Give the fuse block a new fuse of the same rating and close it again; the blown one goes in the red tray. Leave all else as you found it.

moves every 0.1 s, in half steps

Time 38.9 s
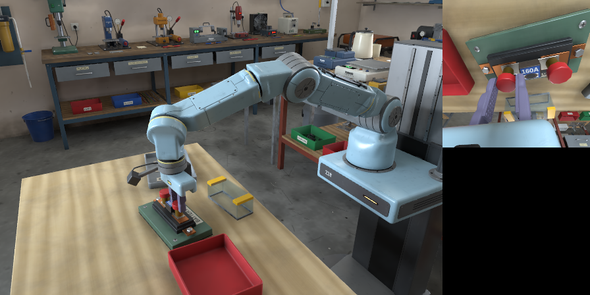C525 R467620426500600500440500580028e541548454

R493498496499430502500
R494498492499408502500
R495498490499400502500
R497496491499394502500
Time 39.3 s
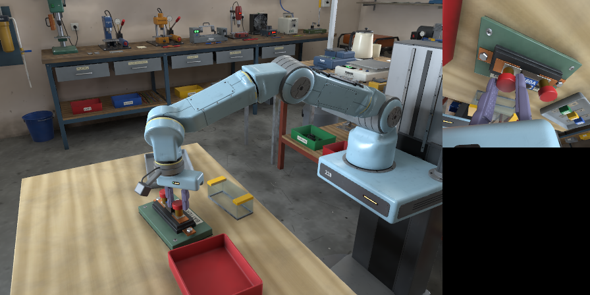C525 R465620424500600500403500522028e538550457

R499496489499394502500
R501496490499396502500
R503496490499396502500
R507496492499392502500
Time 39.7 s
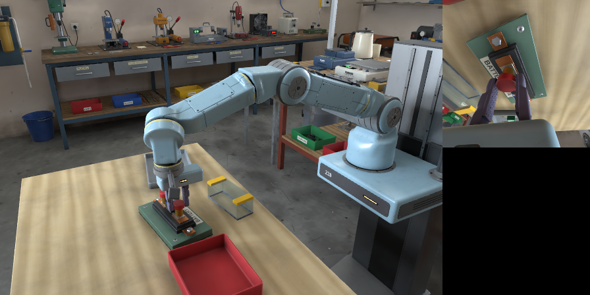C525 R466620421501600500416501446028e536552458

R509494492499388502500
R510494493499388504500
R512494495497388503500e498478520
R513494500498388501500e495480524
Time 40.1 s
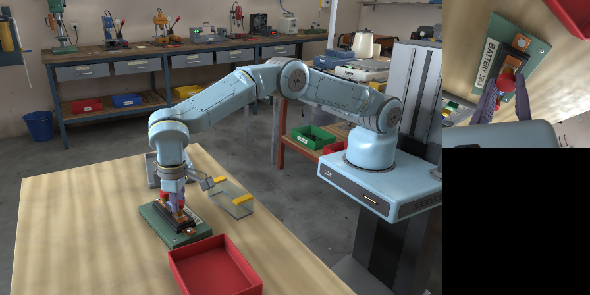C525 R468620419500600501485501401028e536550461

R512494501498390501500e497480524
R512492503498392501500e497482524
R513492506498388501500
R510492509498388499500
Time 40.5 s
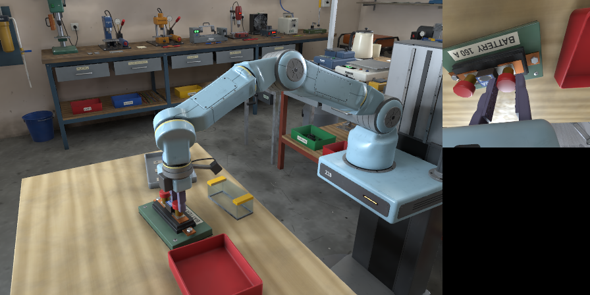C525 R471620420500600500563500422028e535547465

R509492511498392499500
R507492512498392501500
R504490514498394499500
R502490513500396500500
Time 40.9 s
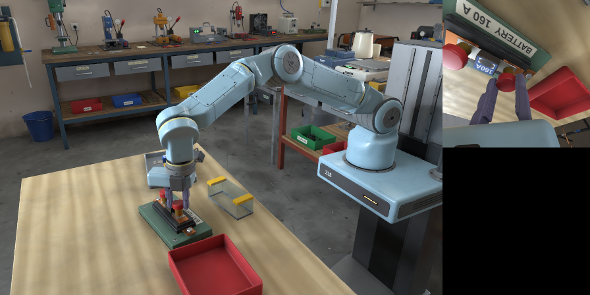C525 R472620423500600500600500493028e534545471

R499490512500400500500e491500531
R497490512499400502500e487502530
R495490511498398501500e491502524
R493488510498402501500e492502519
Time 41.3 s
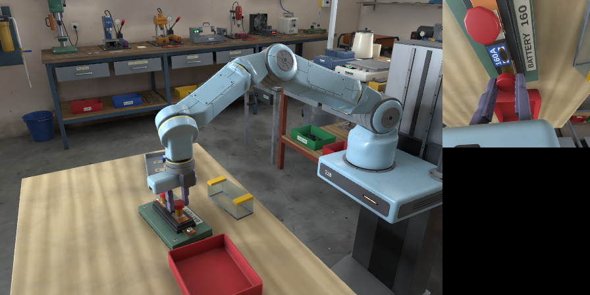C525 R472620425501600500577499564028e531546476

R491488508499412502500e494504515
R493488504499430502500
R497488503498460501500
hold
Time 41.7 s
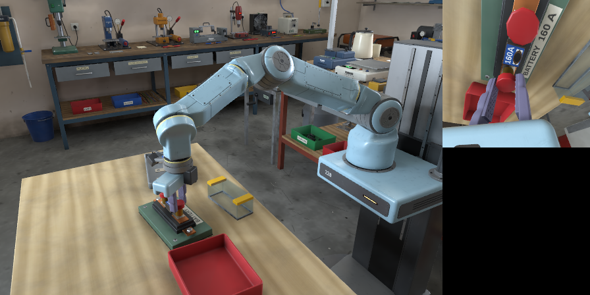C525 R470620426500600501544499590028e530547478

R500488500
hold
hold
R500488500499502502512
hold
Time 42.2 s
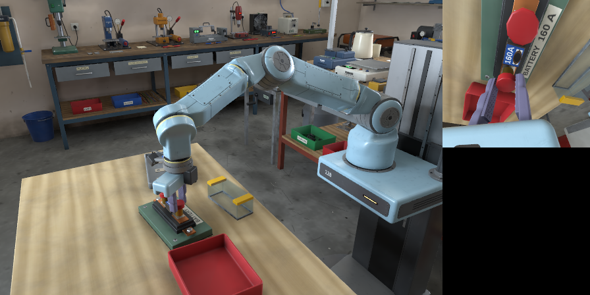C525 R470619426500600501545499589032e530547478

R500490500498500501500
hold
R504506499501512498500
R510510501501544498500
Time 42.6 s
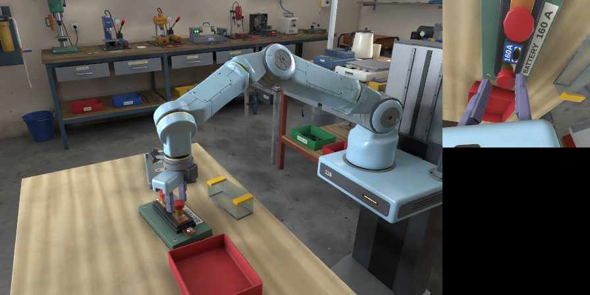C525 R471618426500600500548500588040e530546478

R513510500500572500500
R514506496500590500500
R512502489500596500500
R507500483500602500500
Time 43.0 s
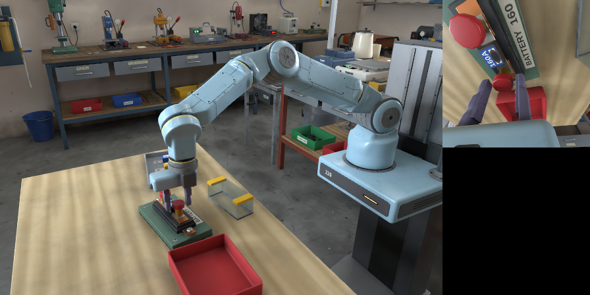C525 R473619424500600500594500533040e532544476

R503500482500606500500
R501500484501604498500
R497500482501606498500e505510476
R494500484500606500500
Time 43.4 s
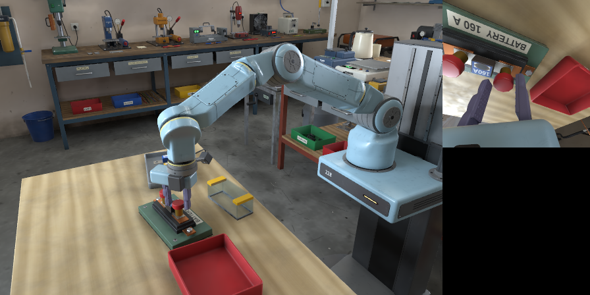C525 R473619421500600500590500456040e534544470

R489502486500606500500
R487500488501610498500
R484502489501614498500
R483500493502616499500
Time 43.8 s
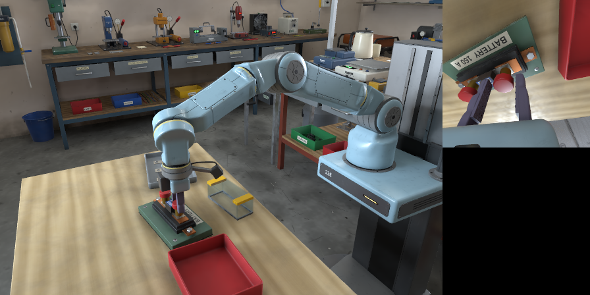C525 R470619418500600500526500404040e535548464

R482500499500614500500
R481500501500612500500
R481500507501610498500
R483500508501610498500
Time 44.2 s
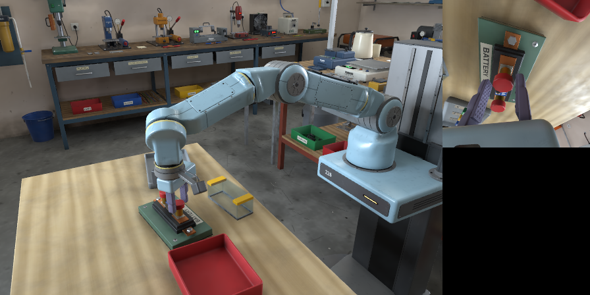C525 R466619419500600500445500416040e535552460

R486500513500608500500
R489502516500610500500e498502501
R493500517501606498500
R494500519501604498500
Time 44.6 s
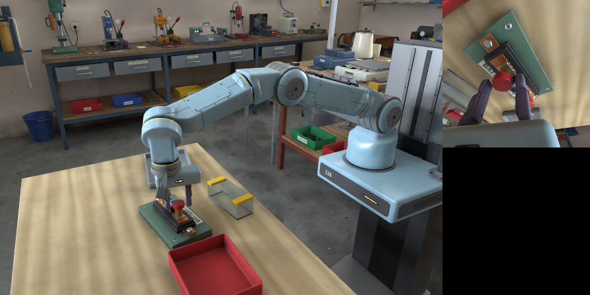C525 R464619422500600500404500474040e535553459

R500500515500604500500
R504500516502604501500
R508500517502604499500
R508500515500602500500
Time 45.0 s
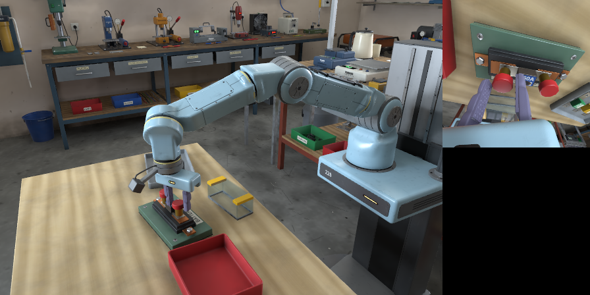C525 R465619426500600501418500558040e537551458

R510498509500584500500
R512500501500556500460
R507500496500530500500
hold
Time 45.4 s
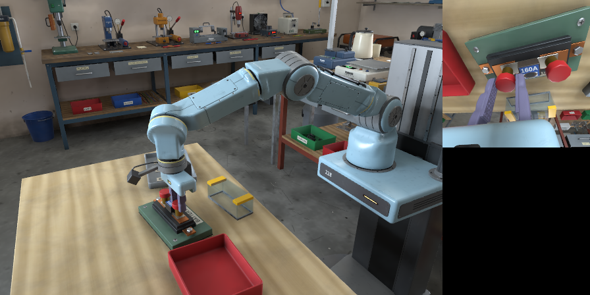C525 R467619426500600500445500583029e540548455

hold
hold
hold
hold
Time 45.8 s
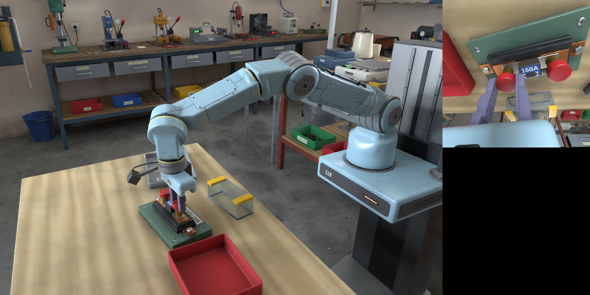C525 R467619426500600500445500583028e540548455

R496498499500474500500
R493498496500440500500
R492498493499414502500
R492498491499400502500
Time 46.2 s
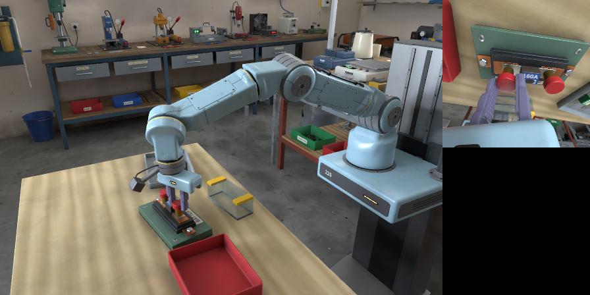C525 R466619425500600500413500548028e539549457

R495498490499396502500
R497496489499394502500
R500496487500396500500
R503496488500396500500e490506514
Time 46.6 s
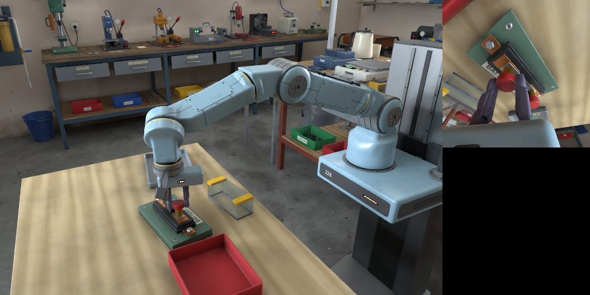C525 R465619422500600501404500471028e537551459

R505496489498394501500
R507494492498392501500
R510494493499390502500
R512494495499388502500
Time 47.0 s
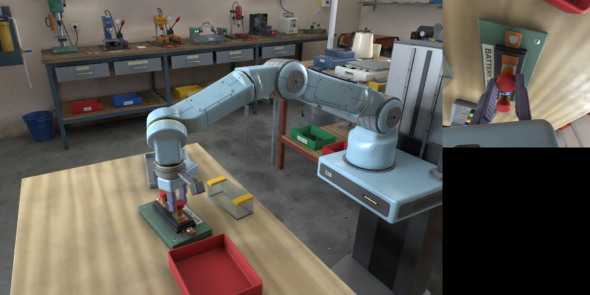C525 R467619420500600501456501410028e535551461

R513494498498390501500
R513494500498390501500
R514494502498390501500
R513492506498390501500
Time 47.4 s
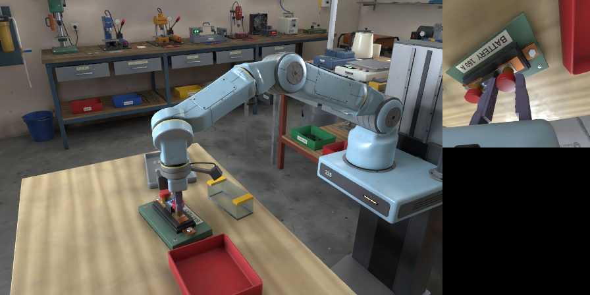C525 R470619419500600501537501407028e535548464

R512492508498388499500
R509492511498390499500
R507492512498390499500
R504490514498394501500e491490531
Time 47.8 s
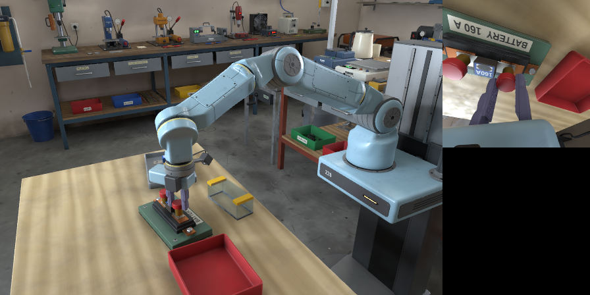C525 R472619421500600501594500466028e534545469

R502490513498396501500e485496535
R500490513500398500500e488500532
R498490514500402500500
R496494513500402500500
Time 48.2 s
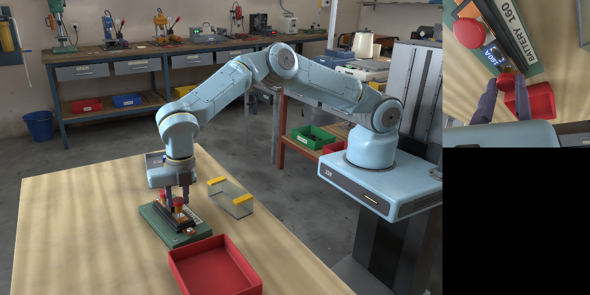C525 R472618424500600500592500540028e532545476

R495502511500398500500
R494502507500404500500
R494502505498418499500
R494500505500448500500
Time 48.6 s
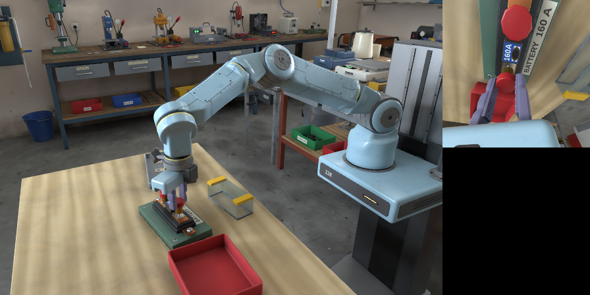C525 R471618426500600500547500588028e530547478

R497498503500482500500
hold
hold
R500492500
R502484501500506500500
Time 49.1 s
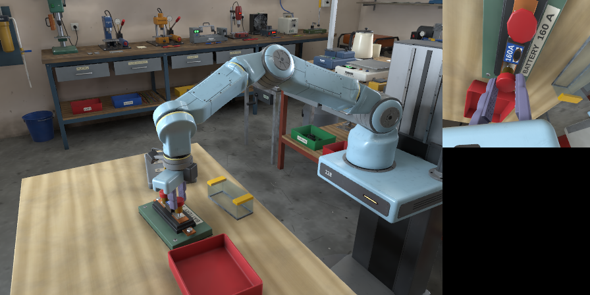C525 R470617426500600500544500590028e530547479

R510486503500532500500
R517494505500562500500
R525498507500586500500e524460490
R527498508500598500500e541448468
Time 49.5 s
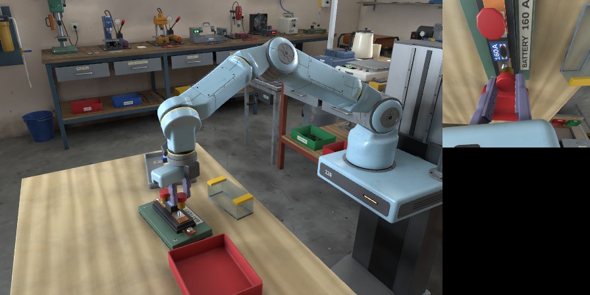C525 R474616427500600500577500563028e533541478

R529498507500600500500e545450459
R527502508500598500500e536462471
R526506510501598498500
R526512510501598498500
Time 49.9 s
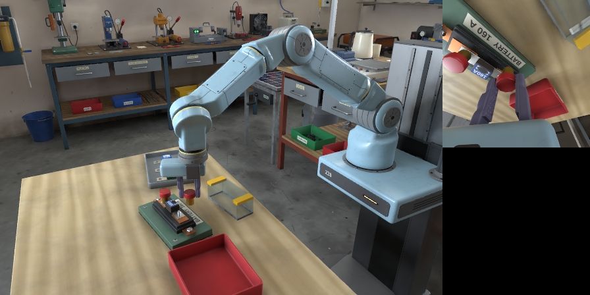C525 R480616429500600500600500493028e541532472

R527518508502598501500
R527520508502600501500
R527522508501602498500
R527524508501604498500
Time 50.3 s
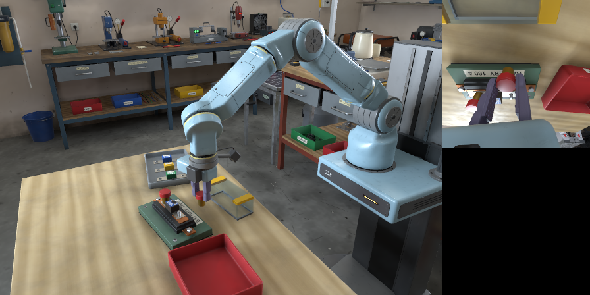C525 R485620431500600500568500426028e546528468

R525534507500592500500
R519546506500566500500
R509548505501538498500
R504536501501516498500
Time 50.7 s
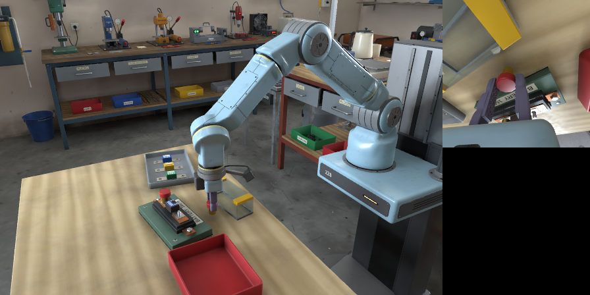C525 R489629432500600500522500403028e548529463

R502520501
R500508500
hold
hold
R500502500500500500512
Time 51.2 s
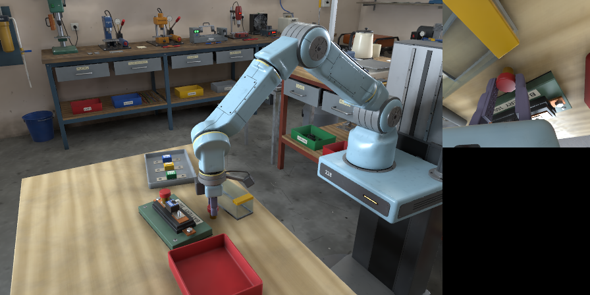C525 R490631432501600500520500402028e547531462

hold
hold
hold
hold
hold
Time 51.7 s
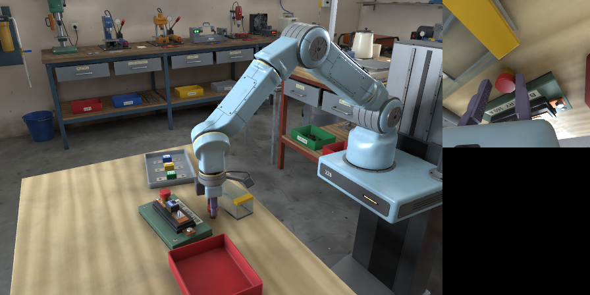C525 R490632432501600500520500402040e547531462

R502478494
R498456491500502500500
R482436499499516502500
R459426511500534500500
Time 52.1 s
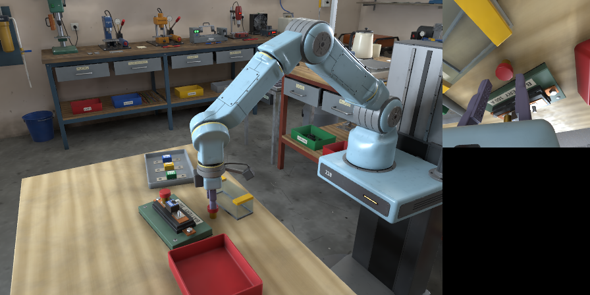C525 R488623431500600500515500401040e550528463

R451434517500562500500
R451452517500586500500
R459472513501598498500
R463488512501598498500
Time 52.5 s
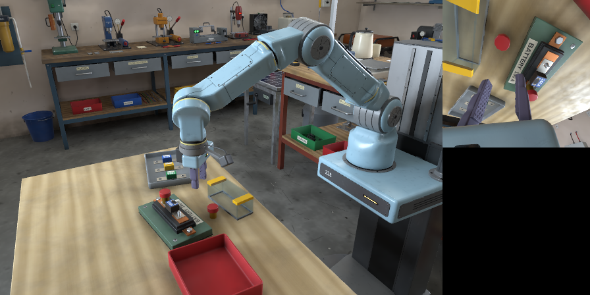C525 R479612435500600500466500406040e549529461

R467498511500598500500
R470500510500600500500
R470500510500598500500
R470502510501600498500
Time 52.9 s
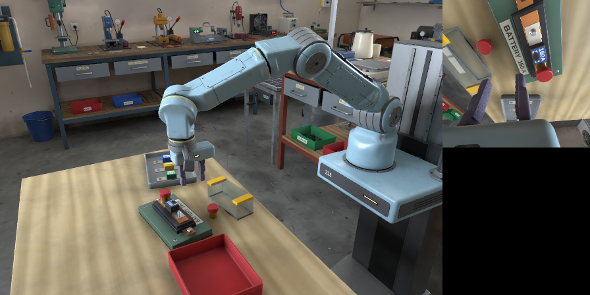C525 R471611437500600500407500463040e547535457

R470502510501600498500
R470500510500598500500
R469500512500600500500
R470500510500598500500
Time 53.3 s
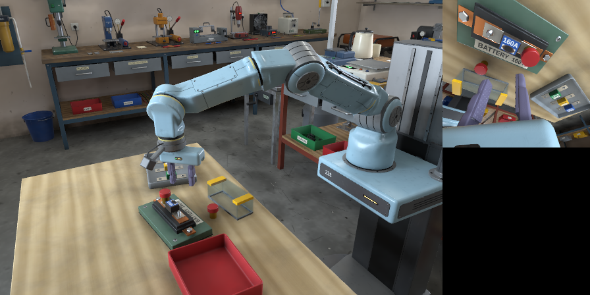C525 R465611439500600500407500537040e543544454

R470502510500598500500
R472502510500592500500
R471510512500566500500
R472518510500536500500
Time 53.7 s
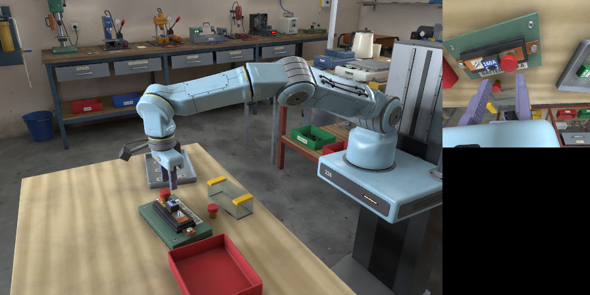C525 R459612441500600500448500586040e539552455

R482514505
R496506501500502500500
hold
R500500500
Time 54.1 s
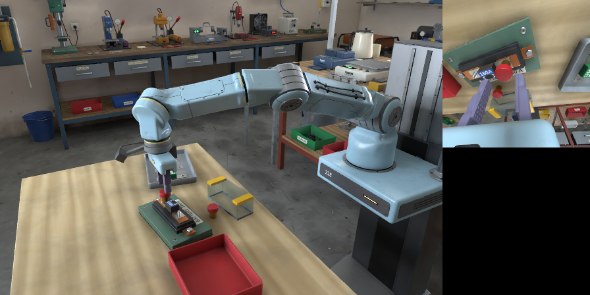C525 R456614442500600500453500588040e536555456

R498502499500500500500
R501514498
R501528496
R502530492
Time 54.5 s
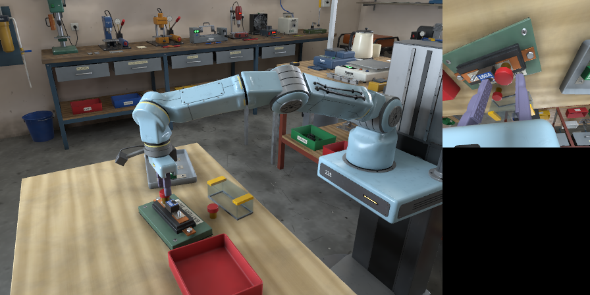C525 R456616442500600500453500589040e536557455

R504520493
R503510497
hold
hold
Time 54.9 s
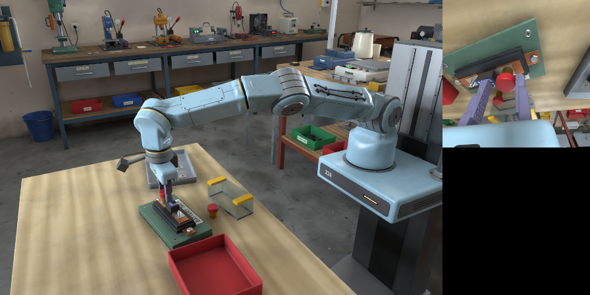C525 R457620441500600500453500589040e537558454

R500500500500500500460
hold
hold
hold
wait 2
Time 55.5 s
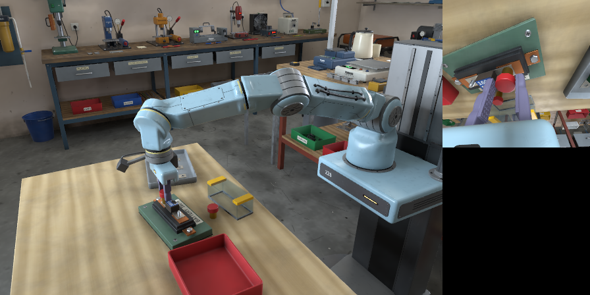C525 R457620441500600500453500589029e536558454

hold
hold
hold
hold
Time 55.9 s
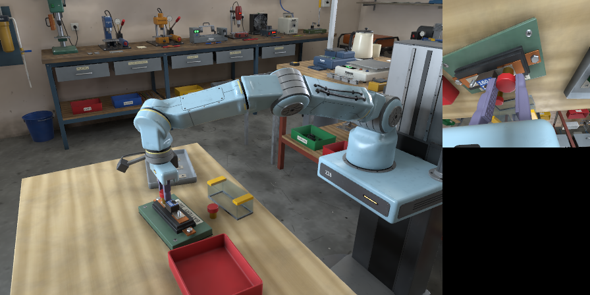C525 R457620441500600500453500588028e537558454

R496498499500464500500
R493498496499428502500
R492498491499408502500
R493498490499394502500
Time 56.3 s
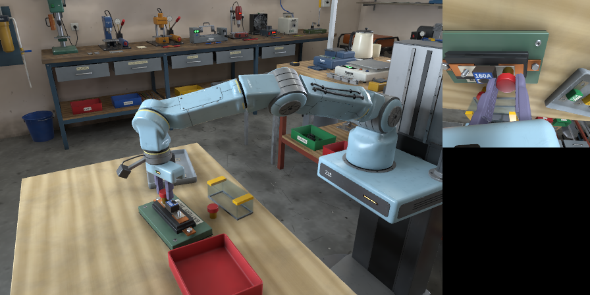C525 R456620440500600500420500559028e535558457

R495496488499390502500
R497496489499392502500
R500496487499390502500
R503496488499394502500
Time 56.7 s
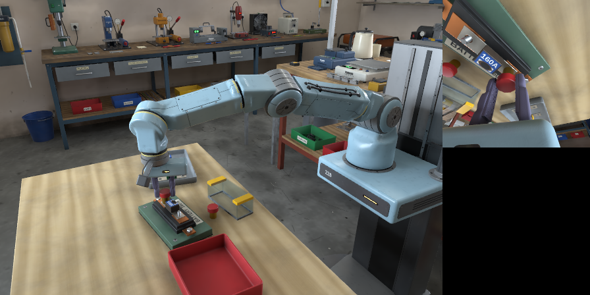C525 R455620437501600500402501481028e533560460

R505496489499392502500
R507494490498392501500
R510494493498392501500
R512494493497388503500
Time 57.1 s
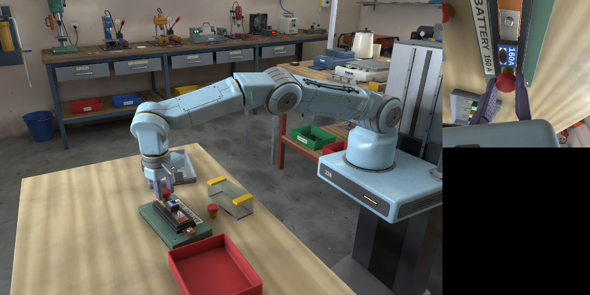C525 R457620435501600501448501415028e533557461

R513494498498390501500
R513494500498390501500
R514492502498392501500
R513492506498388501500
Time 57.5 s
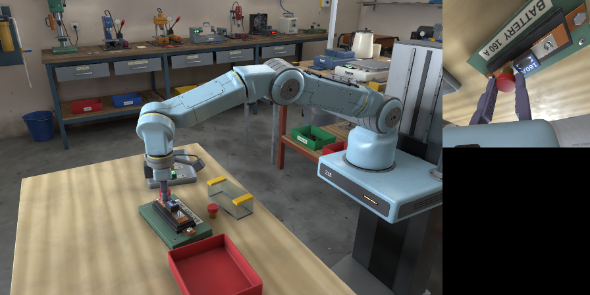C525 R460620434500600501528501404028e534552463

R512492508498388501500
R510492509498390499500
R507492510498392499500
R505490512498392499500
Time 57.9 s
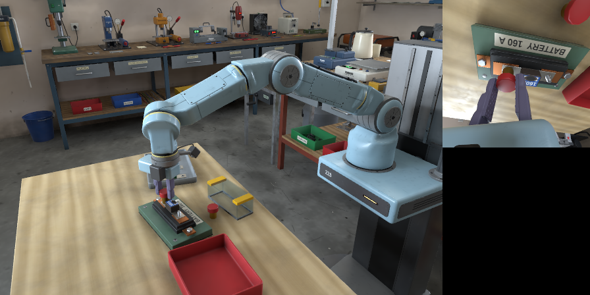C525 R462620436500600501590500457028e534547468

R502490513498392499500
R500490513498394499500
R497490512498396501500
R495490511498394501500
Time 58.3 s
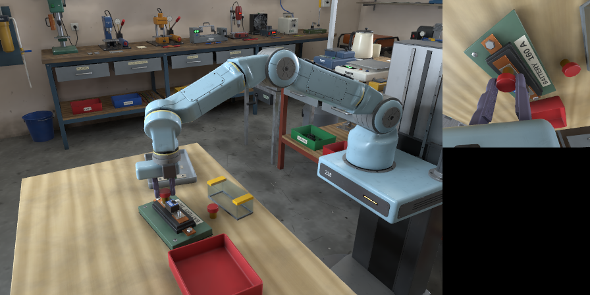C525 R462620439500600501594499535028e532546474

R493488510498402501500
R491488508499410502500
R494488505499440502500
R498488501498476501500
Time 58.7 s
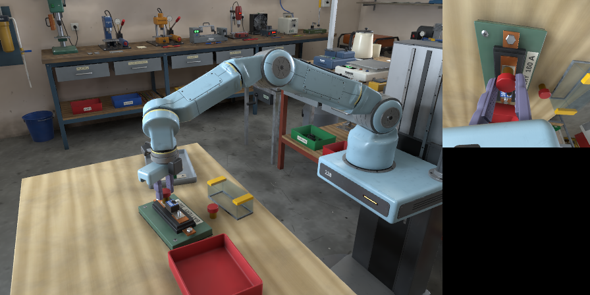C525 R461620440501600501555499584028e530547477

hold
hold
R500488500498500501512
hold
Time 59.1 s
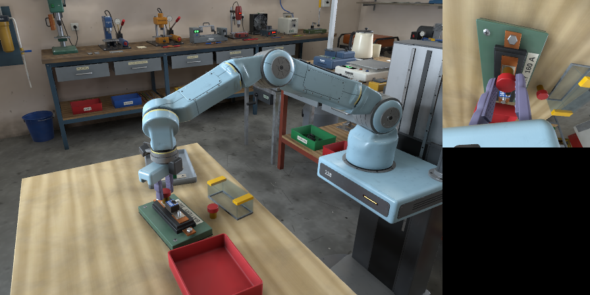C525 R460620441501600501553499585029e530547477

hold
hold
R502508499500512500500
R508512500501542498500
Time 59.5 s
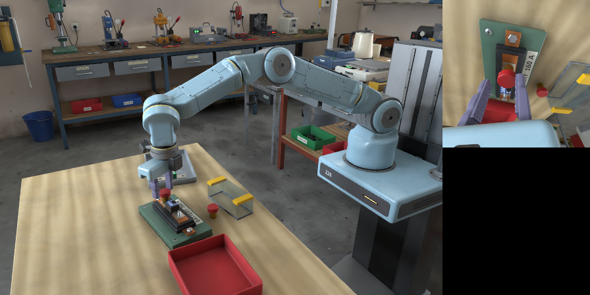C525 R460618441500600500554500584040e531546478

R513514498501570498500
R512508493500590500500
R510502486500600500500
R506500485501604498500
